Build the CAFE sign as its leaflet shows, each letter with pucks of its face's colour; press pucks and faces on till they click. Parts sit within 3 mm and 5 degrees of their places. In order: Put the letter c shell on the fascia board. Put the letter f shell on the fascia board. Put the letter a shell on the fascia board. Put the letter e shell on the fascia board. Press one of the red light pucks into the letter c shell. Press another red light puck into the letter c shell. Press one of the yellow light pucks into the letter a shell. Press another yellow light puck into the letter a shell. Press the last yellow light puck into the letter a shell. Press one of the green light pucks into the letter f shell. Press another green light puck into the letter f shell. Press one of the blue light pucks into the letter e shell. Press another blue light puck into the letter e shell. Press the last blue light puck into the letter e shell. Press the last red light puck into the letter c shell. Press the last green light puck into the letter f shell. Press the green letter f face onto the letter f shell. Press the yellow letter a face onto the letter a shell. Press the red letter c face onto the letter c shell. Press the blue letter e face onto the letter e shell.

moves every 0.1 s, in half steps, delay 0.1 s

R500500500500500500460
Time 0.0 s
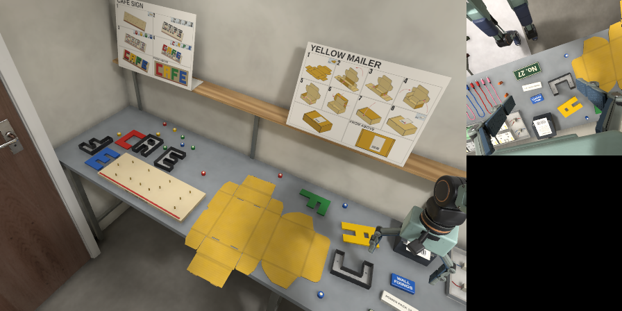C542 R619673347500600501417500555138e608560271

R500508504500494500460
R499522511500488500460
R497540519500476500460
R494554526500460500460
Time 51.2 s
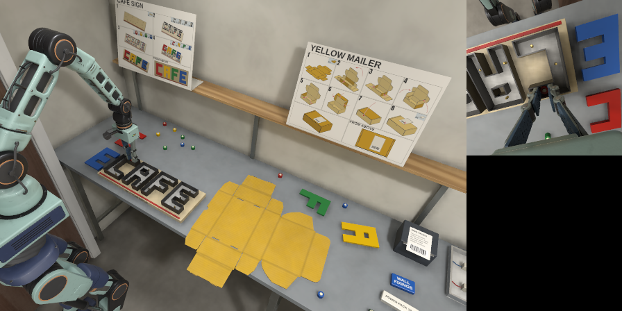C542 R396729500500600500414500551018e377586456

R500518500
hold
hold
R500510500
R500504500498500499510
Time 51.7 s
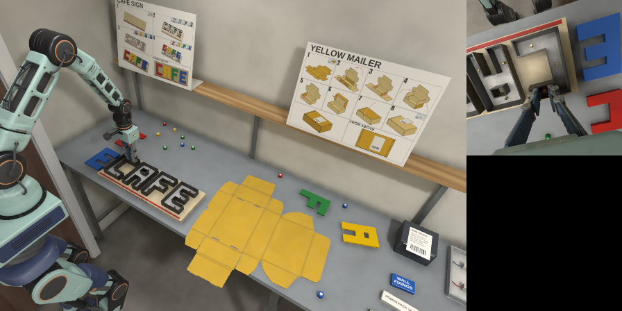C542 R396730500500600500414500552018e377586457

R500502500498500499508
hold
hold
hold
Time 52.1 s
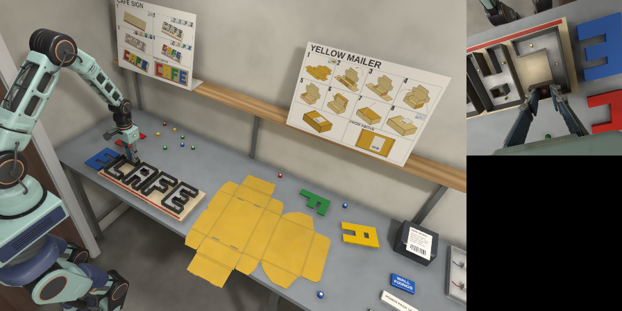C542 R396730500500600500414500552026e377586457

hold
R500490500
R500478500
R500470500
R500466504500500500506
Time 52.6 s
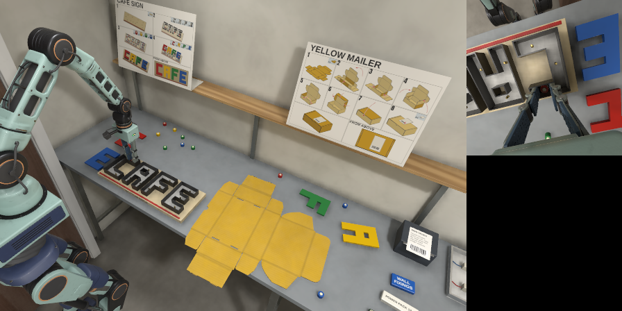C542 R396728500500600500414500551026e376585456

R504476527
R511488555
R517500582
R521504602
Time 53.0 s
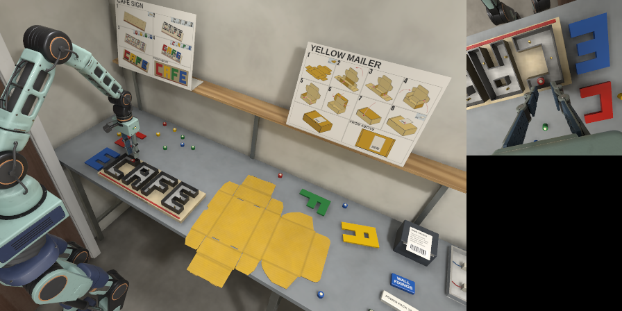C542 R397723506500600500414500551032e375584456

R523506610
R523506614503500499500
R523506614510502494500
R523506614517508484500
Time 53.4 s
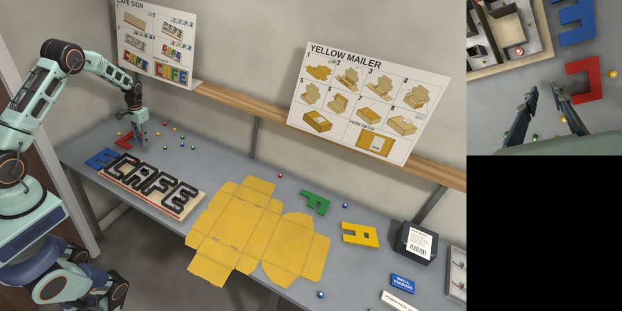C542 R401723529500600499414501551032e377598466

R520506613530514472500
R518506612540520464500
R518506612547522461500
R519506610547522463500
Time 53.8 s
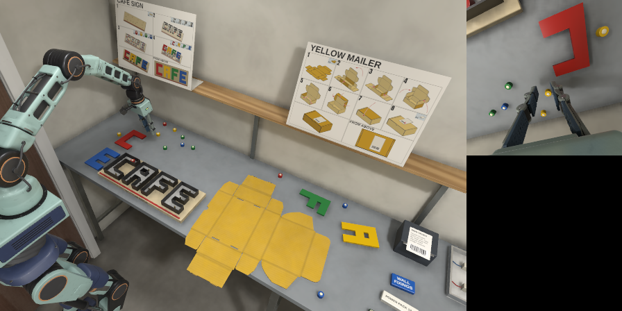C542 R406725553518597516420504560032e368608474

R516506597542516470500
R514506579533510479500
R513508555521506488500
R512512535513502493500
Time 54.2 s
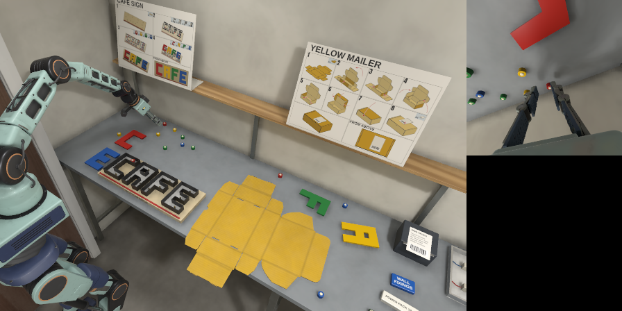C542 R409727574540583538429502571032e352619481

hold
hold
hold
hold
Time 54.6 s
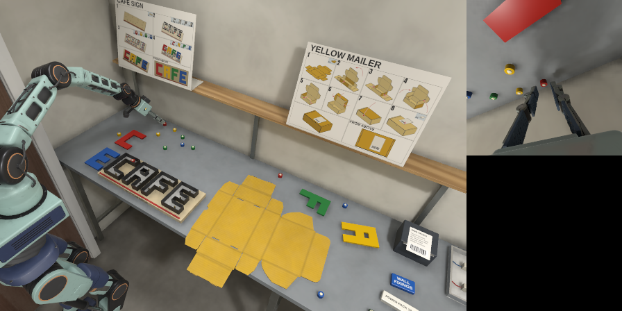C542 R410728579543580542430500571032e350624483

R508510506
R516520513
R519528516
R515526514
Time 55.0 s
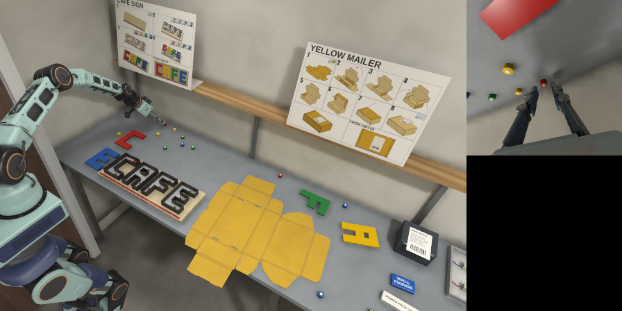C542 R412730580543580542430500571032e352627483

R513520511
R507514508
R504510504
hold
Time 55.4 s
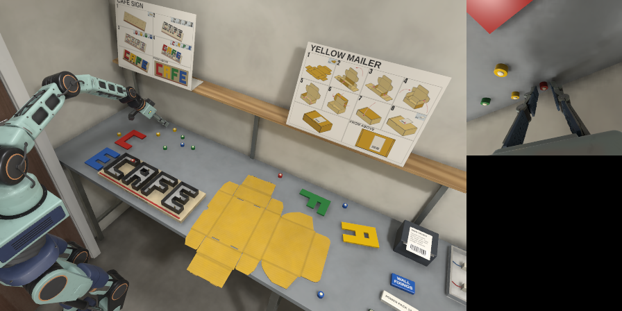C542 R415735582543580542430500571032e355633484

hold
R500500500500500500476
hold
hold
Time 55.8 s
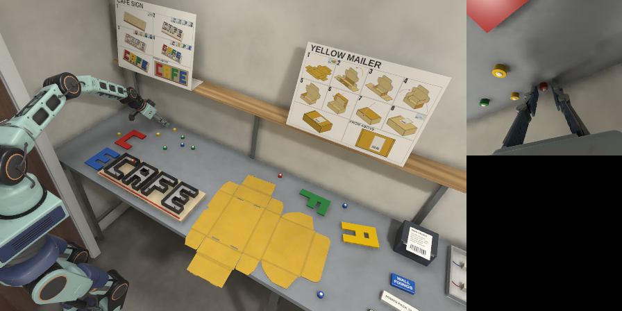C542 R415735583543580542430500571030e355634484

hold
hold
hold
hold
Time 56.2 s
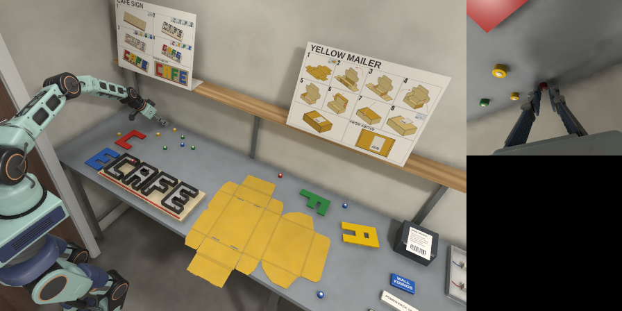C542 R415735583543580542430500571019e355634484

hold
R496488496500502500500
R491474487500506500500
R481466466500520500500
R474472445498536499500
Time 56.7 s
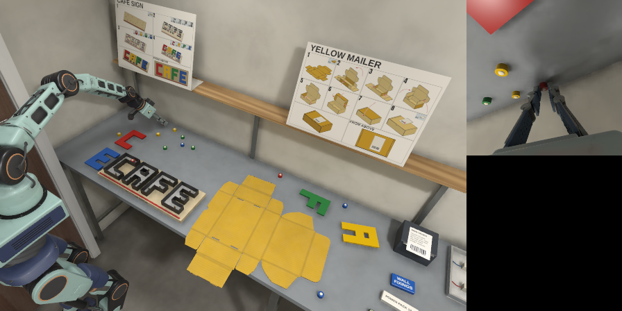C542 R414733581544580542431500573019e353631484

R472484430498552499500
R475496425498564499500
R476504428499568497500
R475506429499568497500
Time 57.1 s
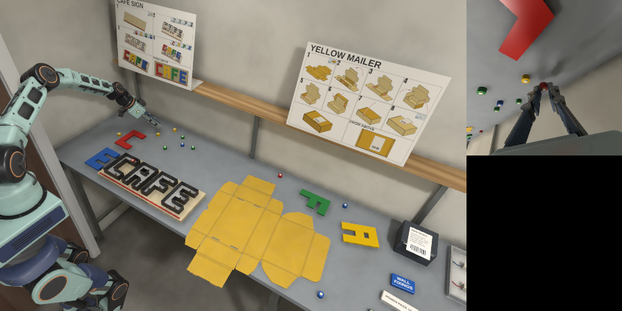C542 R409729567555580524460499592019e338628483

R476506432498566499500
R478506428500568500500
R479506427500566500500
R477508426498564499500
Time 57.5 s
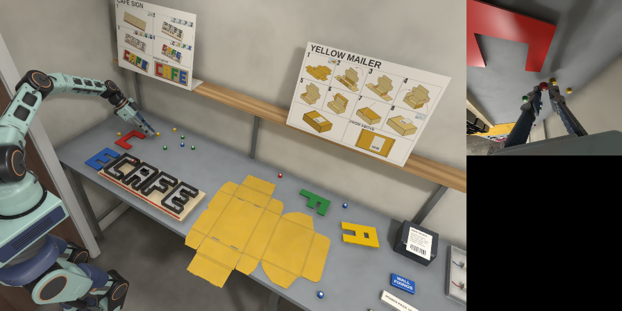C542 R404730552560580495509499600019e331635484

R480512428498554499500
R484516438497540501500
R488518461499524502500
R495522479500512500500
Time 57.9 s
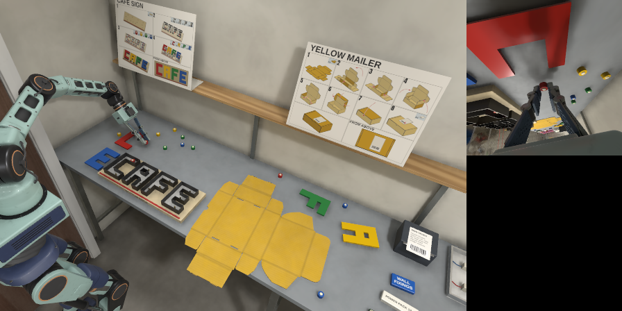C542 R400732537553580472547500588019e332638484

R499516493
R500508500500500500510
hold
hold
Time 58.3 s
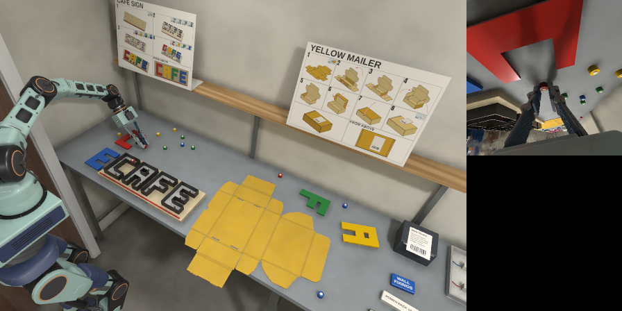C542 R399736535552580469551500586022e332640484

hold
R500498500501500503500
R501498498508500515500
R504498497518500531500
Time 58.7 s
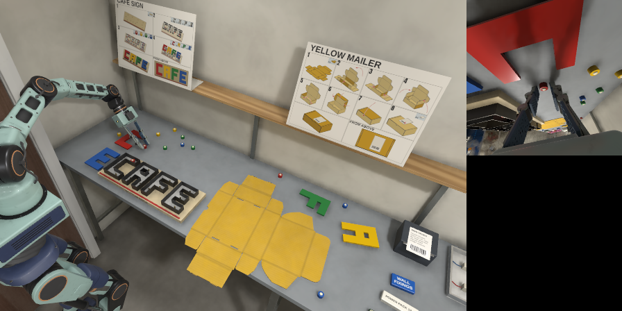C542 R399736535551580470551500586029e333640484

R506498496525500544500
R506500496530502548500
R504502496530500548500
R504500497527500545500
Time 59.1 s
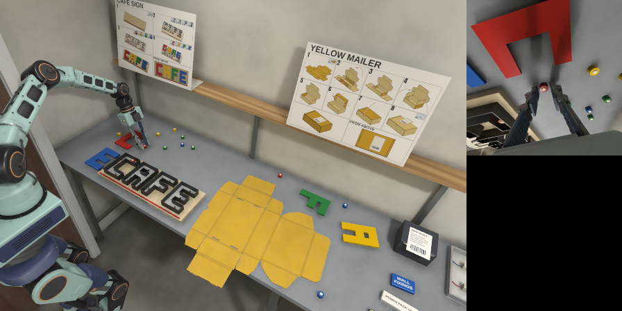C542 R400736534526595484551500586029e343622482

R503498499519500534500
R502500501512500521500
R499500502506500510500
hold
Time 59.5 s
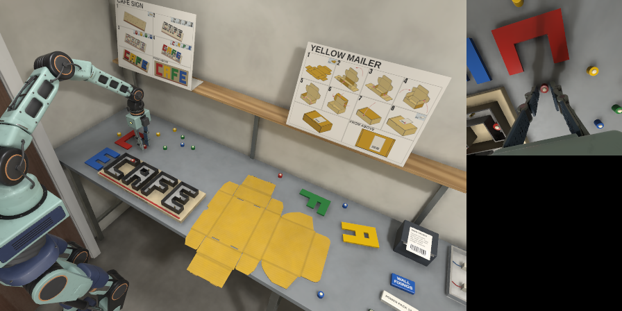C542 R401736534501600499551500586029e359612478

R501500498
hold
hold
hold
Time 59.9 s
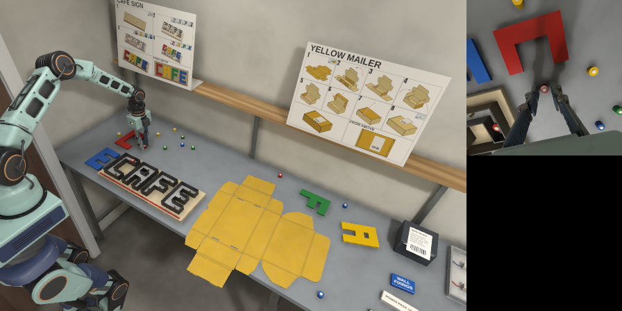C542 R401736534500600500551500586029e360611478

R499500502500500500480
hold
hold
hold
hold
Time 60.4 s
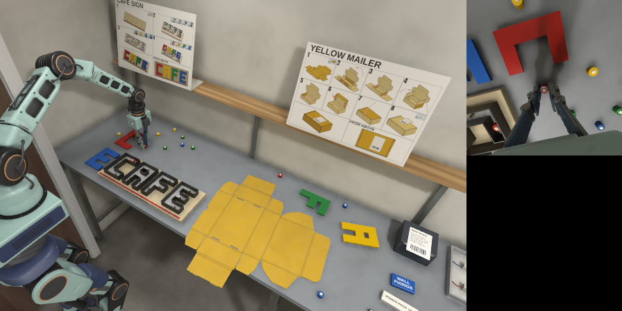C542 R401736534500600500551500586019e360612478

hold
hold
hold
R499484497
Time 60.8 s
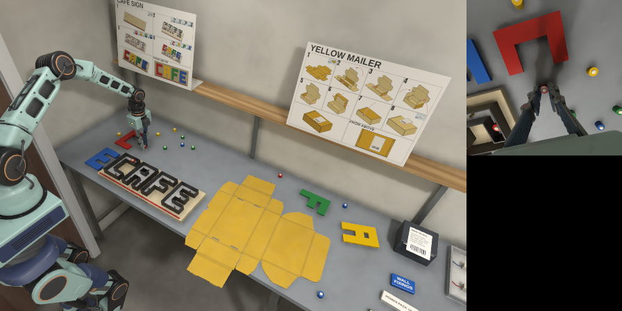C542 R401736534500600500551500586019e360612478

R497464492
R487446473
R474440449
R458448423
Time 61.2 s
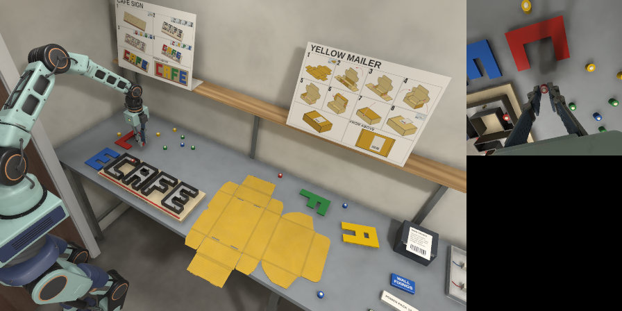C542 R399727530500600501551499586019e359605475

R447462400
R443470391
R443474391
R450490403
